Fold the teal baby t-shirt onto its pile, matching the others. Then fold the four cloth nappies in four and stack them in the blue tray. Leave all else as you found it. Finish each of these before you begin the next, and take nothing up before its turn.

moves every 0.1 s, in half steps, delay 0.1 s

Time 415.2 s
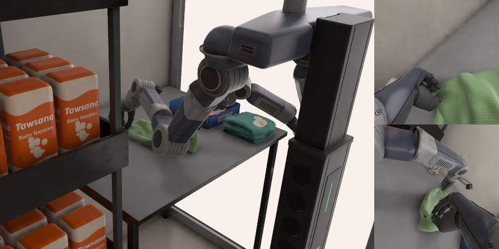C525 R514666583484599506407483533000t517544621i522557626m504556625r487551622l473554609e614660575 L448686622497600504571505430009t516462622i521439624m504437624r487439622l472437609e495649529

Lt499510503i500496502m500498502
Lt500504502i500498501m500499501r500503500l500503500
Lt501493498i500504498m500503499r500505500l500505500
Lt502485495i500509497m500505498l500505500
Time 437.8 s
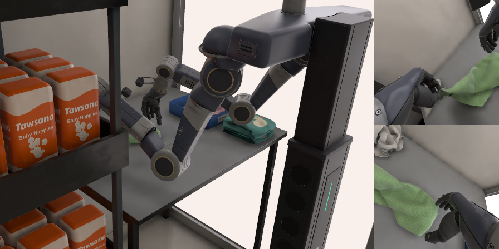C525 R476674614513598482445522581079t515500625i521594626m504594625r487594622l472595607e557646588 L426657578489596526538528412000t515455621i521442625m504444624r487447622l472445609e497654507

R498524496498502500500
R504522500
R504520500
R502520500
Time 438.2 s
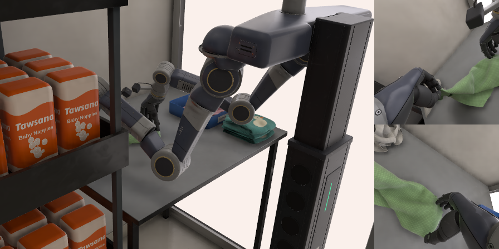C525 R475680613514597480447524581083t515498625i521596626m504596625r487596622l473596607e556645587 L426657578489596526538528412000t515455621i521442625m504444624r487447622l472445609e497654507

R502520500
R502512500
hold
R499506506
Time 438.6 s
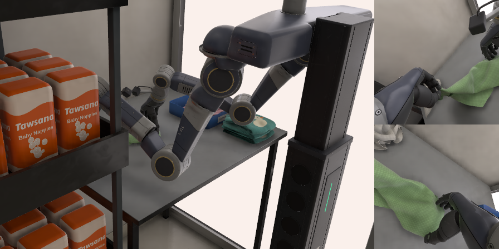C525 R474682613513597481447523581083t515498625i521595626m504596625r487596622l473596607e557646587 L427657578489596526538528412000t515455621i521442625m504444624r487447622l472445609e497654507

R493506511i500502499m501500500
R488506515
R488506515
R490504515i500504500
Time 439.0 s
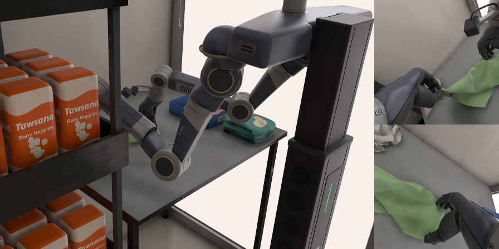C525 R472682615513597481447523581082t515498625i521594625m504595625r487596622l473596607e555644588 L426657578489596526538528412000t515455621i521442625m504444624r487447622l472445609e497654507

R490504515
R488504517i500504500
R488504517
R490504515i501504499
